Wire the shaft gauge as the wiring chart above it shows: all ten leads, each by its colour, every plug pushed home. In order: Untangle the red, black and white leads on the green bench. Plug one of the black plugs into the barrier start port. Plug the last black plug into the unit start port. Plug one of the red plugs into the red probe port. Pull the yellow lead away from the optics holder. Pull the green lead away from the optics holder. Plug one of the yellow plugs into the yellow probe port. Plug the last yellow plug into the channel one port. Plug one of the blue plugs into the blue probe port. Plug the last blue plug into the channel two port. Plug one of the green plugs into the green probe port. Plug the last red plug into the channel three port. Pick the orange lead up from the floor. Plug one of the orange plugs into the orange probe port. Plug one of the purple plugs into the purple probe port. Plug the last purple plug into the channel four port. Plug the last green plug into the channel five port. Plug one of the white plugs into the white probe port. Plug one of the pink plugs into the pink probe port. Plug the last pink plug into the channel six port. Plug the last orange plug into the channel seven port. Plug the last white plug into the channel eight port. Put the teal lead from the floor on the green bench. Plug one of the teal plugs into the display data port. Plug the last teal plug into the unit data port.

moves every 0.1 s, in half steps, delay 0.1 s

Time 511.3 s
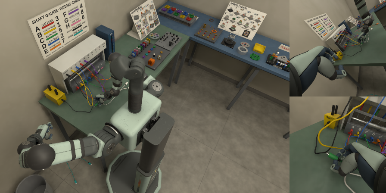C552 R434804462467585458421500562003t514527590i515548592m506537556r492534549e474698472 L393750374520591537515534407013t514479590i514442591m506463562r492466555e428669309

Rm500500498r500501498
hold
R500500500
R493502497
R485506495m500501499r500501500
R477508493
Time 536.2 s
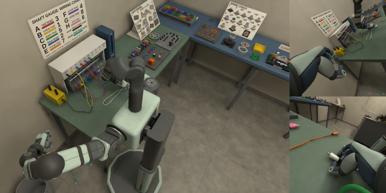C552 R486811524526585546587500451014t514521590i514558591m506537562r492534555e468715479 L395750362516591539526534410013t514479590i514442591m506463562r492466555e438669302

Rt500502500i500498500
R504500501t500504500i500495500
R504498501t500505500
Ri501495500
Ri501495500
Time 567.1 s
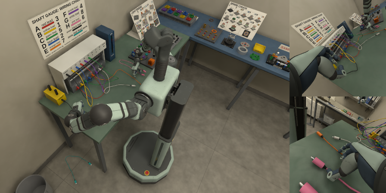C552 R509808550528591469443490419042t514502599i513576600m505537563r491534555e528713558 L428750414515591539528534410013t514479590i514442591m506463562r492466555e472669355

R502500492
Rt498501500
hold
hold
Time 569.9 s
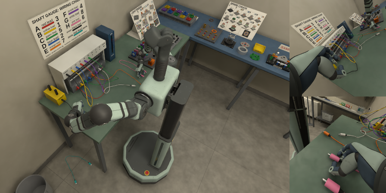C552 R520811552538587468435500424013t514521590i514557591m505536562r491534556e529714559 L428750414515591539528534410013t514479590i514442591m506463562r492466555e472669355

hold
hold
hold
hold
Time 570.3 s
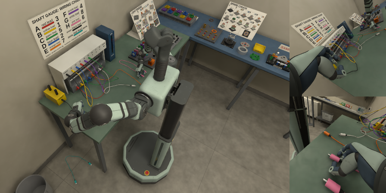C552 R520811552538587468435500424013t514521590i514557592m505536562r491534556e529714559 L428750414515591539528534410013t514479590i514442591m506463562r492466555e472669355

R502500500
Ri499501500
hold
hold
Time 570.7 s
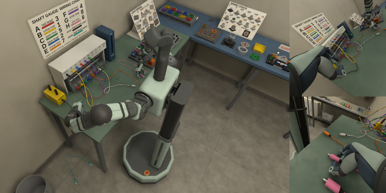C552 R520811552538587468435500424014t514521590i514558591m505537562r491534556e529715559 L428750414515591539528534410013t514479590i514442591m506463562r492466555e472669355

R502502500
R500504500
hold
R502504498t499500500
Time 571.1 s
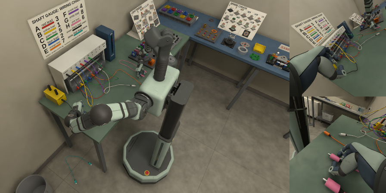C552 R520811552538587468435500424014t515521590i514558591m505536562r491534556e530715559 L428750414515591539528534410013t514479590i514442591m506463562r492466555e472669355

hold
hold
R500500500t499503500i500497501
R500498502t499505500i500496501
Ri501496500
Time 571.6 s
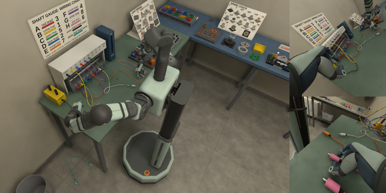C552 R520811552538587468435500424013t515521590i514557591m505537562r491534556e530715559 L428750414515591539528534410013t514479590i514442591m506463562r492466555e472669355

Rt500503500i500495500
Ri500495500
Rt500502500i500495500
Rt500502500i500495500
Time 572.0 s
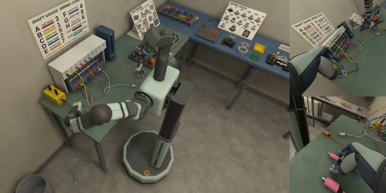C552 R520811552538587468435500424006t514526590i515552592m505536562r491534556e530715559 L428750414515591539528534410013t514479590i514442591m506463562r492466555e472669355

R500496498t500500499i500498499
R502488498t501504498i501495497m500500498r500500498
R502476498t501508496i502492495m500500497
R502462498t501504498i501496497r500500497
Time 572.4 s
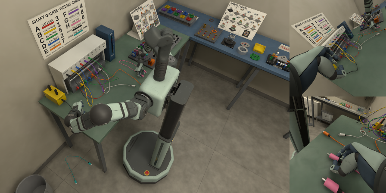C552 R520809552538587468435500424004t514526590i515549591m505537561r491534555e529712559 L428750414515591539528534410013t514479590i514442591m506463562r492466555e472669355

R500458498t501504499i501496499m500500497
R502470498i500496499r500500498
Rm500500497r500500498
Rr500500498
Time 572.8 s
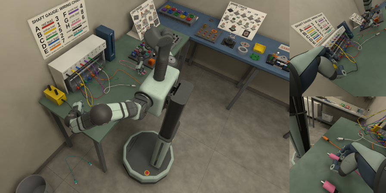C552 R520803552538587468435500424004t515526590i516549592m505537558r491534552e529707558 L428750414515591539528534410013t514479590i514442591m506463562r492466555e472669355

R500500500
R500500500500502500500t500505498i501495497m500500498r500501498
R496496497500508498500t500506498i501494497m500500498r500501498
R491494496502516498500t501507497m500500498r500501498
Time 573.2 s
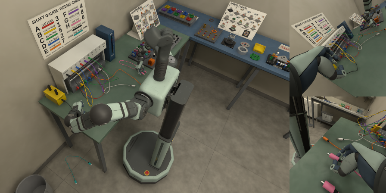C552 R519803552538587467434500424003t514527590i515548592m505537555r491535549e529707558 L428750414515591539528534410013t514479590i514442591m506463562r492466555e472669355

R484492497503526496500i501493496m500501498r500501498
R480490498503534494500t501507497
R476488497503538494500
R476490497503538494500
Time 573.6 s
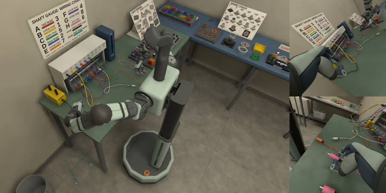C552 R515801551533586462421504439003t515527590i515548591m505538553r491536547e531703558 L428750414515591539528534410013t514479590i514442591m506463562r492466555e472669355

R476490495503538494500
R476488495503538494500
R476488495501538494500
R476488497501540494500
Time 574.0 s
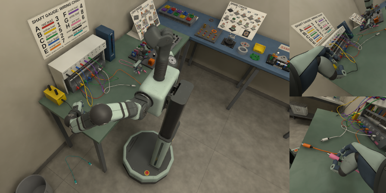C552 R510799550527586456409508460003t514527590i515548591m505538553r491536547e533699558 L428750414515591539528534410013t514479590i514442591m506463562r492466555e472669355

R476490497501540494500
R476488495501538494500
R476488495501538494500
R476488495499538494500
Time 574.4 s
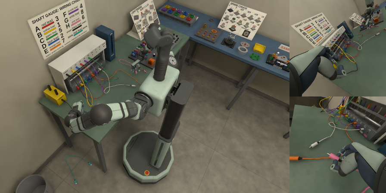C552 R504797549516585450401513490003t514527590i515548591m505538553r491536547e535693557 L428750414515591539528534410013t514479590i514442591m506463562r492466555e472669355

R476490495499538494500
R476490497499538496500
R476494497499538496500
R474496497497540495500
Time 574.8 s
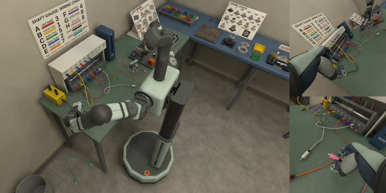C552 R498795549505584446403517517003t514527590i515548591m505538553r491536547e536689556 L428750414515591539528534410013t514479590i514442591m506463562r492466555e472669355

R474498497497540493500
R472498499497538493500
R474498499497538495500
R474498499497538495500
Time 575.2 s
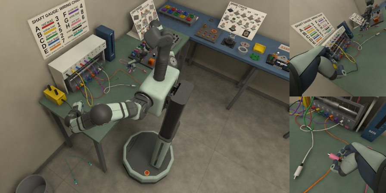C552 R492795548493583444412522543003t514527590i515548591m505538553r491536547e535686554 L428750414515591539528534410013t514479590i514442591m506463562r492466555e472669355

R474498499497538495500
R472498497496538497500
R474498497496540497500
R474498497494540497500
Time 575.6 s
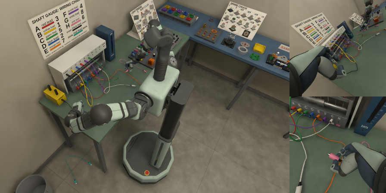C552 R487795548482582445426525562003t514527590i515548591m505538553r491536547e533685553 L428750414515591539528534410013t514479590i514442591m506463562r492466555e472669355

R472498497494538497500
R472500499494538497500
R474500499494538497500
R474500497494538499500
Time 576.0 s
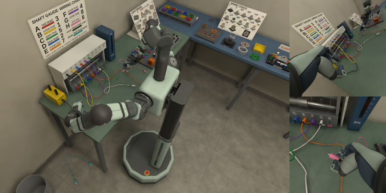C552 R480794548469580449447530579003t514527590i515548591m505538553r491536547e528684550 L428750414515591539528534410013t514479590i514442591m506463562r492466555e472669355

R474498497494540499500
R474498497494540499500
R472498497494538499500
R472500497494538501500
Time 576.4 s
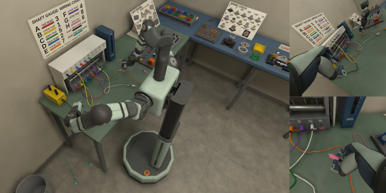C552 R474794547456578456471534589003t514527590i515548591m505538553r491536547e522682545 L428750414515591539528534410013t514479590i514442591m506463562r492466555e472669355

R472502499494540501500
R469504502494540501500
R466508506496540501500
R464512507496538501500
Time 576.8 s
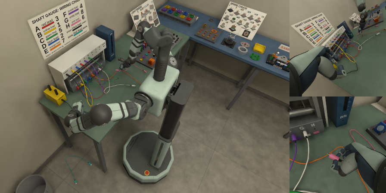C552 R467795547445576466496538592003t514527590i515548591m505538553r491536547e515683540 L428750414515591539528534410013t514479590i514442591m506463562r492466555e472669355

R464514509493538503500
R463514511493540503500
R464514509493540503500
R464512509495538503500
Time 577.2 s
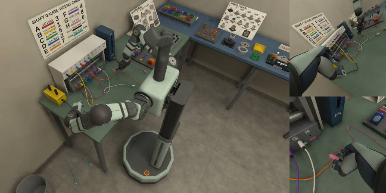C552 R458798549437575479521542588003t514527590i515548591m505538553r491536547e507687535 L428750414515591539528534410013t514479590i514442591m506463562r492466555e472669355

R461512511495534503500
R458514514497530504500
R457514522498520502500
R456512526500510502500
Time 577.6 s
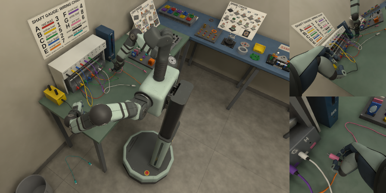C552 R450800552432573493541546579003t514527590i515548591m505538553r491536547e502693531 L428750414515591539528534410013t514479590i514442591m506463562r492466555e472669355

R464508528500504502500
R473506521
R486502511500500500500
hold
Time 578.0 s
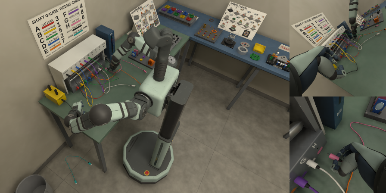C552 R441802557431572496545547576003t514527590i515548591m505538553r491536547e499699531 L428750414515591539528534410013t514479590i514442591m506463562r492466555e472668355

hold
hold
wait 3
R504498503
hold
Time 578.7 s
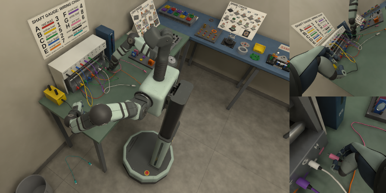C552 R440803557431572496545547576003t514527590i515548591m505538553r491536547e499700530 L428750414515591539528534410013t514479590i514442591m506463562r492466555e472668355

hold
hold
R485500513498506500500
R469500524498510498500
